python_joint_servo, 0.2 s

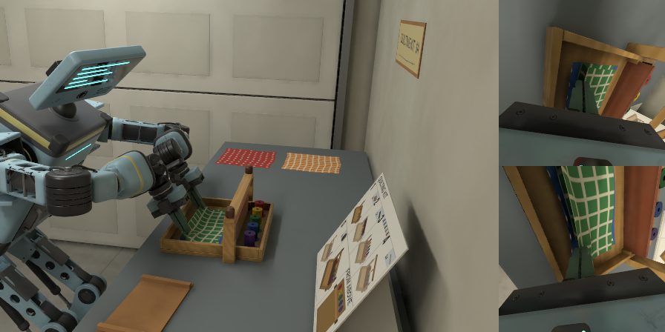R joints 130 36 -99 116 62 -78 -5, 553 -126 43, 50 1 -87, 87 0 50, 2. L joints 114 22 -82 108 -128 95 172, 559 51 42, 51 2 -86, 86 0 51, 2. Torso joints 302. Base. Camera 873 -1337 662, -11 94 -32, 99 12 3
right.servo_j([2.267, 0.622, -1.734, 2.029, 1.084, -1.368, -0.088])
right.gripper.move(0.002)
left.servo_j([1.990, 0.384, -1.425, 1.886, -2.230, 1.651, 3.005])
left.gripper.move(0.002)
torso.move(0.302)
base.move(0.000, 0.000, 0.000)

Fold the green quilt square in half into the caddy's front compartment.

right.servo_j([2.267, 0.622, -1.734, 2.031, 1.082, -1.369, -0.086])
left.servo_j([1.988, 0.383, -1.425, 1.888, -2.232, 1.654, 3.007])
left.gripper.move(0.001)
